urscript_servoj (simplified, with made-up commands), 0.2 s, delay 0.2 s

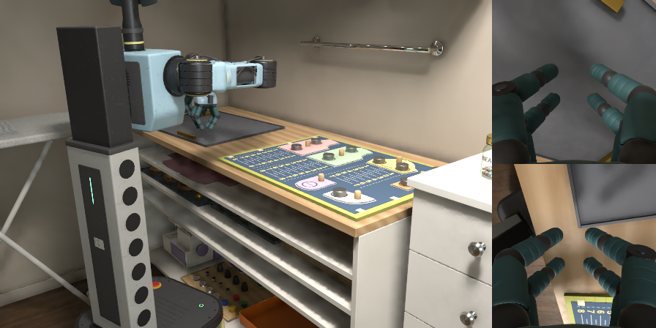R joints 86 14 -89 97 92 -89 108, 389 36 87, -11 5 -99, 90 -42 -12, 22, tips 19 -19 131, 19 19 131, -19 19 131, -19 -19 131. L joints 68 36 -58 77 68 -103 -41, 562 235 85, 0 0 -100, -26 97 0, 31, tips 19 24 131, 19 -24 131, -19 -24 131, -19 24 131. Torso joints 596. Base. Camera -944 -1185 506, 75 58 -31, 60 -80 -4
right: servoj([1.4976, 0.2428, -1.5480, 1.6929, 1.6084, -1.5480, 1.8829])
right: rq_move(206)
right: set_thumb([0.019, -0.019, 0.131])
right: set_index([0.019, 0.019, 0.131])
right: set_middle([-0.019, 0.019, 0.131])
right: set_ring([-0.019, -0.019, 0.131])
left: servoj([1.1870, 0.6294, -1.0179, 1.3521, 1.1871, -1.7943, -0.7145])
left: rq_move(184)
left: set_thumb([0.019, 0.024, 0.131])
left: set_index([0.019, -0.024, 0.131])
left: set_middle([-0.019, -0.024, 0.131])
left: set_ring([-0.019, 0.024, 0.131])
set_torso([0.596])
set_base([0.000, 0.000, 0.0000])

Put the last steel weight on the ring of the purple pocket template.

right: servoj([1.4978, 0.2515, -1.5468, 1.7044, 1.6077, -1.5463, 1.8852])
right: rq_move(205)
left: servoj([1.1881, 0.6280, -1.0186, 1.3588, 1.1864, -1.7977, -0.7075])
left: set_index([0.019, -0.024, 0.132])
left: set_ring([-0.019, 0.024, 0.132])
set_base([0.025, 0.056, 0.1722])
